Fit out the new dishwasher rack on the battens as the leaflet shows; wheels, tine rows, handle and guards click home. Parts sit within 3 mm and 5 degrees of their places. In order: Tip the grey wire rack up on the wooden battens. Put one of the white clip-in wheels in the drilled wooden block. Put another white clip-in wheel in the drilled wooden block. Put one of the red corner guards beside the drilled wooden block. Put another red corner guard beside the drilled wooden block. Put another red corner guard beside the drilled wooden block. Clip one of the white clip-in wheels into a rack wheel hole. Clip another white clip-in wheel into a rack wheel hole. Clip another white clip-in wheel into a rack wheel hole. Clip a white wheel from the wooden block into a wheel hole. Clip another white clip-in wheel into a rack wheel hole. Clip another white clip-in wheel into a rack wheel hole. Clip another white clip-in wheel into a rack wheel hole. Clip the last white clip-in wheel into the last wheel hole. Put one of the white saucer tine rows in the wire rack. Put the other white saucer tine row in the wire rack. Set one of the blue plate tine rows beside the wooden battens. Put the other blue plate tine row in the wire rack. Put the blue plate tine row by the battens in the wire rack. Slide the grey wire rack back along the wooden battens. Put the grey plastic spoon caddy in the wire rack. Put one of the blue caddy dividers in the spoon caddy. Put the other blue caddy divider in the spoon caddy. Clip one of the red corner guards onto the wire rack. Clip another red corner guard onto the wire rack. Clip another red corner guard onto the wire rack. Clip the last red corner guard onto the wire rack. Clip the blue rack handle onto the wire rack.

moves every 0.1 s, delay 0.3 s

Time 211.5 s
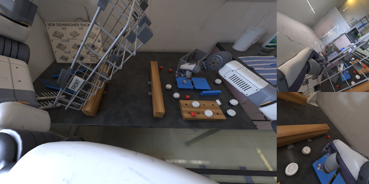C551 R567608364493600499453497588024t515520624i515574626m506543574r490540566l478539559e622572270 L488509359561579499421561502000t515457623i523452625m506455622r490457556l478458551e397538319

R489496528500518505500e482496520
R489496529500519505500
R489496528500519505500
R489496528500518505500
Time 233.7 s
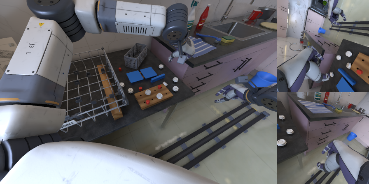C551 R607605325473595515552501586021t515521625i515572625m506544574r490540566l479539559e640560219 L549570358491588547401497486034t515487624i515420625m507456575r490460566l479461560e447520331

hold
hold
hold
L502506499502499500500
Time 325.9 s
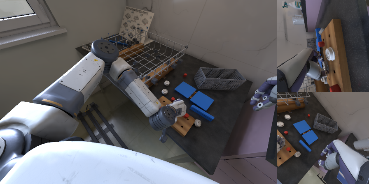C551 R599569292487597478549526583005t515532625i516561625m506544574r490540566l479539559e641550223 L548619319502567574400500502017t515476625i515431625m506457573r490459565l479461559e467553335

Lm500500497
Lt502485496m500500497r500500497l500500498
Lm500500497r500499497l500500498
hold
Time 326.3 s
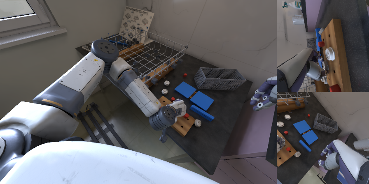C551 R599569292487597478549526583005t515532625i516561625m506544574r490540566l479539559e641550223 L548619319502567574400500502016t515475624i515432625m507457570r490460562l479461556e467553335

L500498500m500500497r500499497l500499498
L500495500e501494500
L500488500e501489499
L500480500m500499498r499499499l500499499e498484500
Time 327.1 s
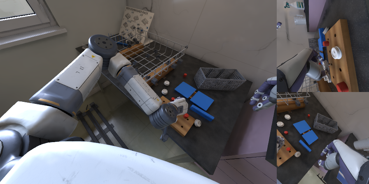C551 R599570292487597478549526583005t515532625i516561625m506544574r490540566l479539559e641550223 L548612319501567574400500502016t515475624i515432625m507456563r490458556l478460552e466548335

L478452506488489497500e466473499
L478452506487488497500e466475497
L478452506487488497500e465478496
L477452507486488497500e464478493
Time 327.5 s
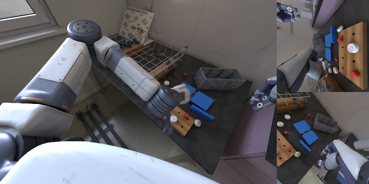C551 R599570292487597478549526583005t515532625i516561625m506544574r490540566l479539559e641550223 L541593320496576565401503490016t515475624i515432625m507456563r490458556l478459551e457537336

L475454508486488497500
L473457508487488497500
L467467509487488497500
L461479510487488498500
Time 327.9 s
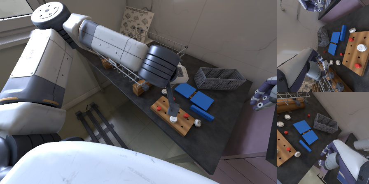C551 R599569292487597478549526583005t515532625i516561625m506544574r490540566l479539559e641550223 L531573322490587547404504472016t515475624i515432625m507456563r490458556l478459551e442527334

L454489512486488498500
L450496513486488497500e445513483
L448499513487488497500
L448500513487488497500
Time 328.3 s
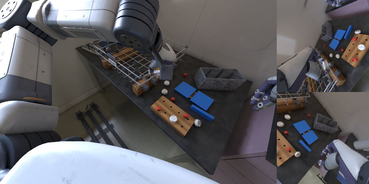C551 R599569292487597478549526583005t515532625i516561625m506544574r490540566l479539559e641550223 L516560325488595528411501455016t515475624i515432625m507456563r490458556l478459551e425524330

L448501513487488497500
L448500513487488497500
L447500513487489497500
L448500513487489497500
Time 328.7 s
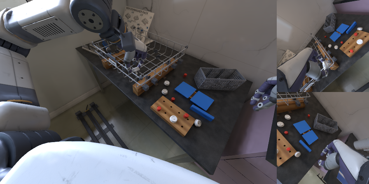C551 R599569292487597478549526583005t515532625i516561625m506544574r490540566l479539559e641550223 L496560329490599508419496442016t515475624i515432625m507456563r490458556l478459551e401531321

L449500512487488498500e470511467
L452500512487489498500
L460500510489491498500
L471501507493494499500
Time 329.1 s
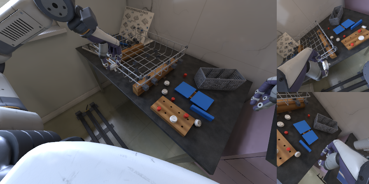C551 R599569292487597478549526583005t515532625i516561625m506544574r490540566l479539559e641550223 L471560334496599485431486429016t515475624i515432625m507456563r490458556l478459551e383540306

L484500504496496500500
L494500502
hold
hold
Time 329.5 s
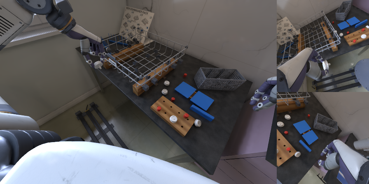C551 R599569292487597478549526583005t515532625i516561625m506544574r490540566l479539559e641550223 L455560338502596471439478423016t515475624i515432625m507456563r490458556l478459551e375544296

hold
B501502498
B505508492
L500500500 B510517483
B515527473
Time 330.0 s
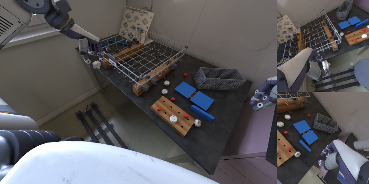C551 R599570292487597478549526583005t515532625i516561625m506544574r490540566l479539559e641550223 L455560338502595470440477423016t515475624i515432625m507456563r490458556l478459551e375544295

B519535465
B522543459
B524550453
Lt500486497i502515496m500499500r500499499l500499499 B524555448
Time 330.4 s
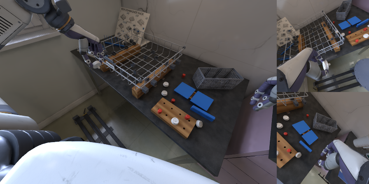C551 R599570292487597478549526583005t515532625i516561625m506544574r490540566l479539559e642550224 L455560338501596471440477423016t515475624i515432625m507456563r490458556l478459551e375544292

B523559445
B521561443
B519563443
B516562445
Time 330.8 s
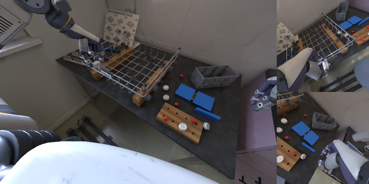C551 R599570292487597478549526583005t515532625i516561625m506544574r490540566l479539559e644550224 L455560338502596470440477423016t515475624i515432625m507455563r490457556l478459551e376544291

B512560448
B509554452
B506548457
B503540465
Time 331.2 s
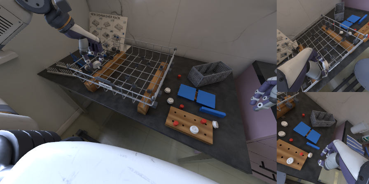C551 R599570292487597478549526583005t515532625i516561625m506544574r490540566l479539559e641550223 L455560338502595470440477423017t514475624i515432625m507455563r490457555l478458551e375544295

B502531472
B501521481
B500511490
hold
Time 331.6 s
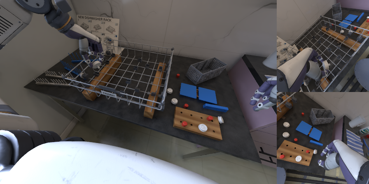C551 R599569292487597478549526583005t515532625i516561625m506544574r490540566l479539559e643550224 L455560338502595470440477423017t514475624i515432625m507455563r490457555l478458551e376544293

hold
hold
hold
hold
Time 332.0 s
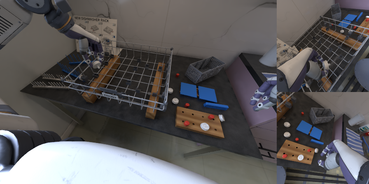C551 R599569292487597478549526583005t515532625i516561625m506544574r490540566l479539559e641550223 L455560338502596470440477423017t514475624i515432625m507455563r490457555l478458551e375544295

hold
hold
hold
hold
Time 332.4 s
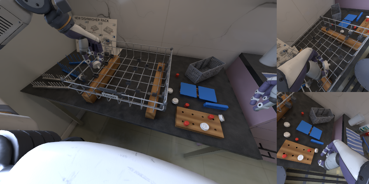C551 R599569292487597478549526583005t515532625i516561625m506544574r490540566l479539559e641550223 L455560338502596470440477423017t514475624i515432625m507455563r490457555l478458551e375544295

Re499493495
Re500489492
Re499488493
Re499489494
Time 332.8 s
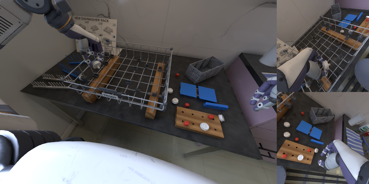C551 R599570292487597478549526583005t515532625i516561625m506544574r490540566l479539559e641550223 L455560338502596470440477423017t514475624i515432625m507455563r490457555l478458551e375544295

Re499491495
Re499491495
Re499490494
Lt502485496
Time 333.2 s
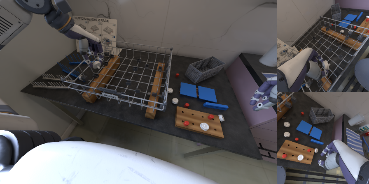C551 R599570292487597478549526583005t515532625i516561625m506544574r490540566l479539559e641545220 L455560338502596470440477423017t514475624i515432625m507455563r490457555l478458551e375544295

Re499492495
Re498489495
Re498489495
Re498491497
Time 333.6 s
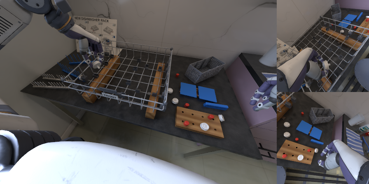C551 R599570292487597478549526583005t515532625i516561625m506544574r490540566l479539559e641542218 L455560338502596470440477423017t515475624i515432625m507455563r490457555l478458551e375544295

Re498491496
Re498490495
Re497489496
hold
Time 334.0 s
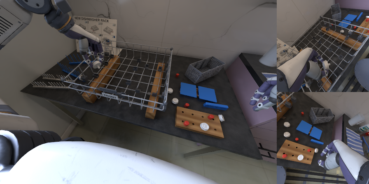C551 R599570292487597478549526583005t515532625i516561625m506544574r490540566l479539559e640537216 L455560338502596470440477423017t515475624i515432625m507455563r490457555l478458551e375544295

hold
hold
R493501502500499500500 L493501501499499500500
R483502504500498500500 L484502502497497499500
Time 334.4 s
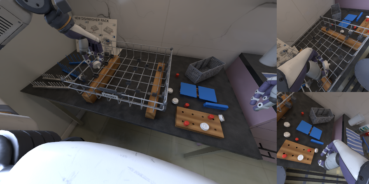C551 R599569292487597478549526583005t515532625i516561625m506544574r490540566l479539559e639533214 L455560338502596470440477423017t515475624i515432625m507455563r490457555l478458551e375544295

R470502507500496500500e495478518 L471504505494494498500
R459503510500495500500 L460506507492493498500
R452504512500495500500 L452508508490492498500
R449504513500494500500 L450508508490491497500
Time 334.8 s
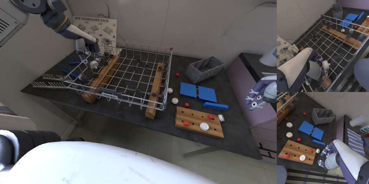C551 R594570294487597477547526584005t515532625i516561625m506544574r490540566l479539559e638531217 L450561338503595468442475422017t515475624i515432625m507455563r490457555l478458551e373545293

R448504513500494500500e481467543 L449508508490490497500
R448505512500494501500e475468544 L449508508490490498500
R449505512500494501500e472472543 L449508508490491498500
R449504513500493501500e469476544 L449508507490491498500
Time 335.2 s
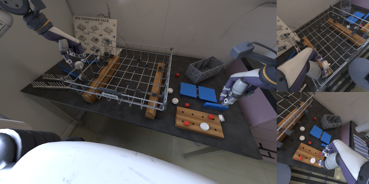C551 R574572299490597476540526588005t515532625i516561625m506544574r490540566l479539559e634518231 L430564341512589455451466419017t515475624i515432625m507455563r490457555l478458551e369548284

R450505513500494500500 L450509507489491498500
R453506512501494500500 L453511508489491498500
R462511509501495501500 L461519507490491498500
R473516507500497501500 L471527506490491498500
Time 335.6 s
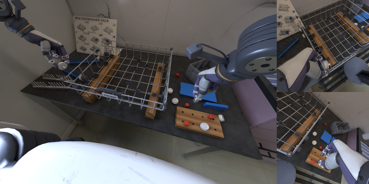C551 R552574304492596475531526591005t515532625i516561625m506544574r490540566l479539559e622505250 L408567344523580445462455419017t515475624i515432625m507455563r490457555l478458551e367549279

R486521504e486502519 L483538505490491498500
R494522502e492504513 L492546506490490498500
R498518500e497505508 L495551505490490498500
R499512500e498504506 L497550505490491497500
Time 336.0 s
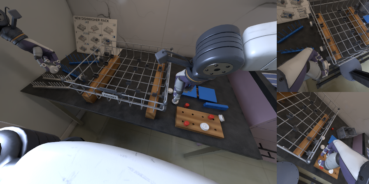C551 R537579307494597475526526593005t515532625i516561625m506544574r490540566l479539559e609502266 L393576346534569437470444423017t515475624i515432625m507455563r490457555l478458551e367550279

R500506500 L499545503491492498500
L502538502493493499500
L507525500496495499500
L510513498498497499500
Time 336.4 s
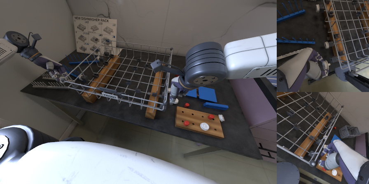C551 R536586308493597475526526593005t515532625i516561625m506544574r490540566l479539559e607503270 L392597348546557432478433429017t515475624i515432625m507455563r490457555l478458551e368551281

L509504498
L506501498
L503500499
L501500500
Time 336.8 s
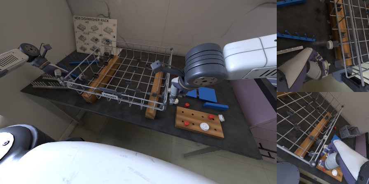C551 R536586308493597475526526593005t515532625i516561625m506544574r490540566l479539559e607504270 L395606348551553432481429432017t515475624i515432625m507455563r490457555l478458551e369552283

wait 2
R499500501 L501500500t500486497
R498500501 L502500499500500501500
R496500501 L503500499
R495500501 L504499499
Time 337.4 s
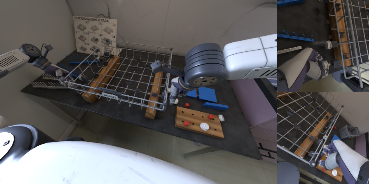C551 R536586308493597475526526593005t515532625i516561625m506544574r490540566l479539559e607504270 L396606347551553432482430431017t515475624i515432625m507455563r490457555l478458551e368552282

R496500501 L505499498500500501500
R497500501 L506500498
L506500498
L506500498
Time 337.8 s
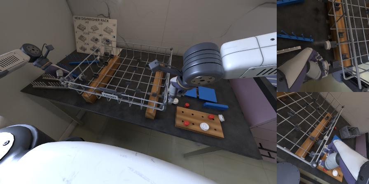C551 R534586308493597475526526593005t515532625i516561625m506544574r490540566l479539559e605503272 L397606347551553432482429431017t514475624i515432625m507455563r490457555l478458551e368552282

L506500498
L506500499
L505500499
L504500499
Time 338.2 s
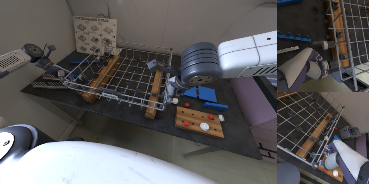C551 R533586308493597475526526593005t515532625i516561625m506544574r490540566l479539559e605503272 L400606346550554432483429431017t514475624i515432625m507455563r490457555l478458551e368552281

Lt503485496
hold
hold
L501499500t501493499i501507499
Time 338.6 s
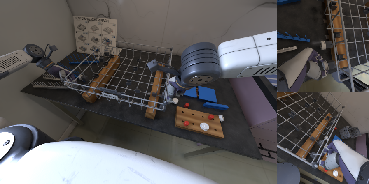C551 R533586308493597475526526593005t515532625i516561625m506544574r490540566l479539559e605503272 L402606346550554432483429431017t513475624i515432625m507455563r490457555l478458551e368552281

L500499499t500501500i500499500
Lt500503500i500498500
Lt500504500i500496500
Lt500506500i500494500m500501503r500502502l501501502
Lt501505500m500502507r500501503l500501503
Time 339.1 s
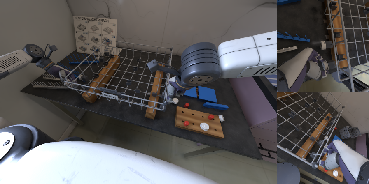C551 R533586308493597475526526593005t515532625i516561625m506544574r490540566l479539559e605503272 L402606346550554432483429431018t514476624i514431625m507455563r490457555l478458551e368552280

Lt501503500m500502507r500502507l501502506
Li501499500m500501507
Lm500500505l500500503
Lr500500502l500500502
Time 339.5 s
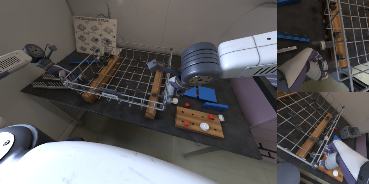C551 R533586308493597475526526593005t515532625i516561625m506544574r490540566l479539559e605503272 L402606345550554432483429431026t514482624i514425625m507456566r490459557l478459552e367552280

L498500501r500500502
L495500502r500500502
L493499501m500500501r500500502l501500501
L491497499r500500502l501500501
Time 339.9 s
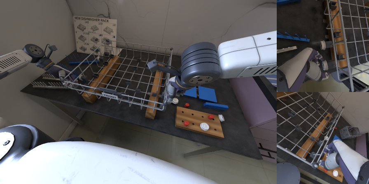C551 R533586308493597475526526593005t515532625i516561625m506544574r490540566l479539559e605503272 L402606345550554432483429431027t515483624i515424625m507457573r490460563l478460557e367552280

L492493496
L495490492
L498490492t501489498i501511498m500500499r500500499
L499493493t501497500i500503500m499500500r501500500
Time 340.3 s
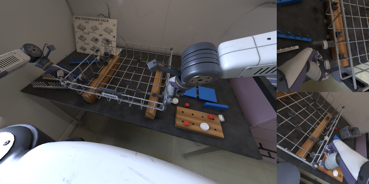C551 R533586308493597475526526593005t515532625i516561625m506544574r490540566l479539559e605503272 L399606346550554432483429431027t515483624i515424625m507457574r490460565l479460559e368552280

L501496496t501484497i501515497m500500498r500500499l500500499
L503499498t500503501i499496501m500500501r500500501l500500501
R497500501 L505499498m500500501
R495500501 L507499497i499491502
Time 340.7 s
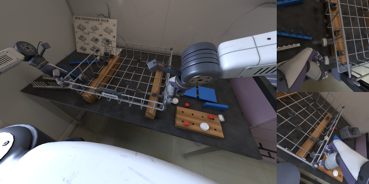C551 R533586308493597475526526593005t515532625i516561625m506544574r490540566l479539559e605503272 L398602343550554432483429431018t515477623i516430625m506457574r490460566l479460559e366551277

R493500502 L509498496i500493501
R489500503 L512499495i501494501
R487500503i500499500 L514499495i501495501
R484500504t502500500i500498500 L517500495
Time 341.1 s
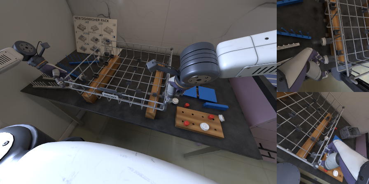C551 R533586309493597475526526593005t515532625i515562625m506544574r490540566l479539559e604503273 L398601342550554433484429431020t515478624i514430625m506457574r490460566l479461560e366551276

R483500504 L518501494i502498501
R482500504t504499500i501495499 L519502494
Ri501494499 L519503495i503502501
Rt505498501i501493499 L519504495i504504501
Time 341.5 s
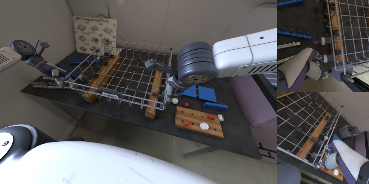C551 R532586309493597475530526592006t512533624i515564626m506544574r490540566l479539559e602503274 L399600341550556434487430430024t515479624i513424625m506457575r490460567l479461560e365550274

Rt506498501i501493499 Li504505501
Rt507498501i502492499 Li505507501
Rt508498501i502491499 Li505508501
R485500502t508497501i502490498 L516505495i505509501
